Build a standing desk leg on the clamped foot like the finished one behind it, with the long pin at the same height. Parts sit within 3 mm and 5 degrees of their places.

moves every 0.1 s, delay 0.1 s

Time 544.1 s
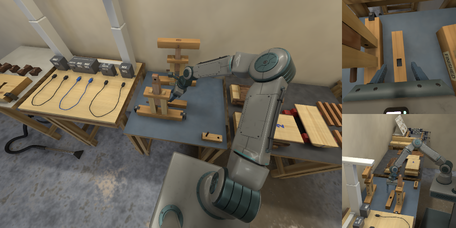C557 R498664392454589509516498599068e573565333

R493524501
R491530502500500499500
R492530501
R493524501
R496517501
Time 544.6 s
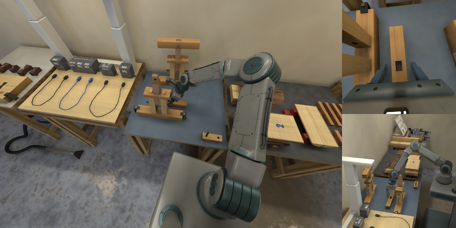C557 R494679393455589509516499599068e568573339

R497512500
R499506500
hold
R500500500
R500500500500500500460
R500500500500500500460
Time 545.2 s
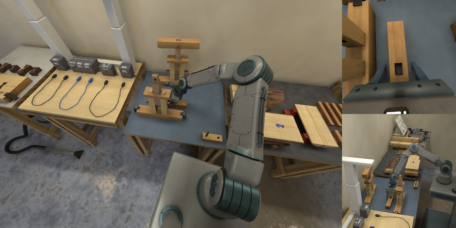C557 R493682393455589509516498599068e567575340

R500500500500500500460
R500500500500500500460
R500500500500500500490
R500500500500500500490
R500500500500500500490
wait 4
R500491500
R500481500
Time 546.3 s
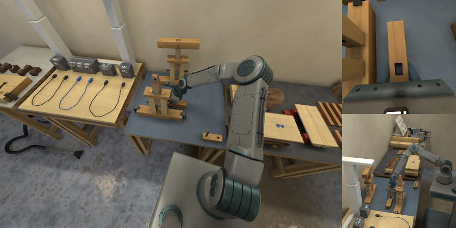C557 R493682393455589509516498599044e567574340

R500466503
R499455507
R496449514
R494449519
R492450523
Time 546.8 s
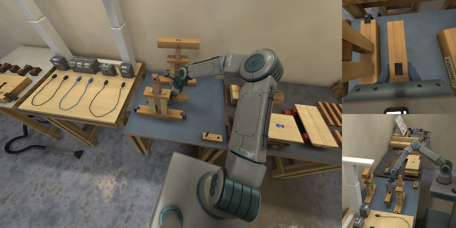C557 R492661397456589509516498599044e567565334

R491450523
R490449516
R489447509500500500500
R488446500
R487446493
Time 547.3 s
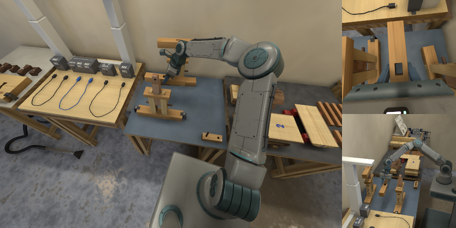C557 R486634405456589509516499599044e561557331

R488447486
R489449481
R491451476
R492454471
R494457465
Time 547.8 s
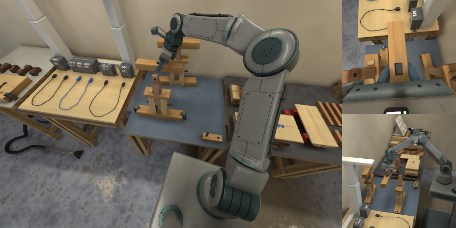C557 R480607396456589509516498599044e558543319

R496461460
R497465457
R498472457
R498490466
R499507478
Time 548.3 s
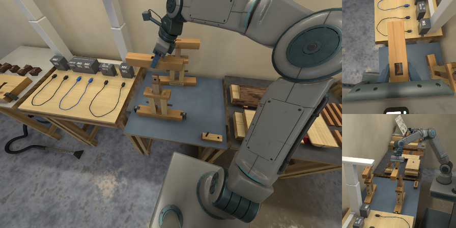C557 R478589374456589509517498599044e558530299

R500515490
R501513497
R501508499
hold
hold
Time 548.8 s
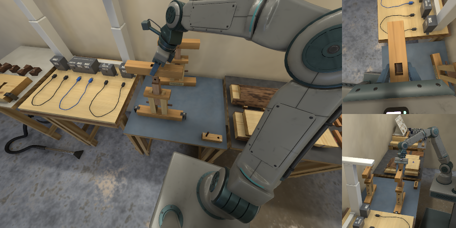C557 R478595370456589509516499599044e559529298

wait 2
R500500500
R500502500
R500505500500499500500
R500505500
R500505500
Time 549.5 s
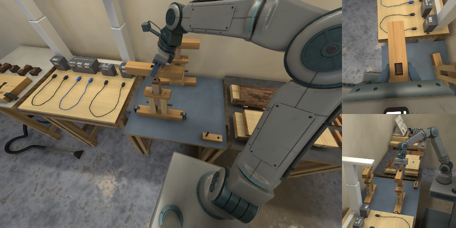C557 R478597370456589508515499599044e559530299

R501505499
R501505499
R501504500
R500505500
R500505500
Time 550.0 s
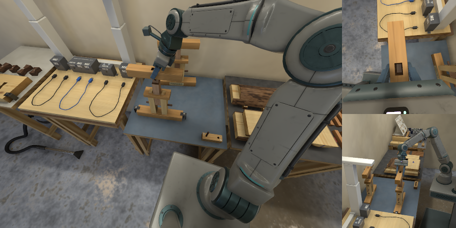C557 R478600370456589508516499599044e560530300

R500505500
R501504500
R501504499
R500505499
R500505500e504503504
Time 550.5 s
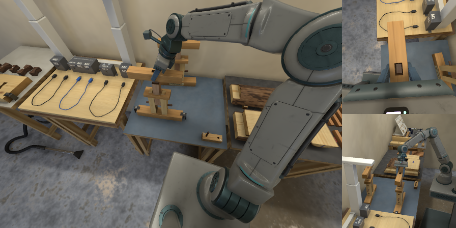C557 R478603370456589508515499599044e560531301

R500505500e504503504
R501505500e502501502
R500505499
R500504500
R501504500
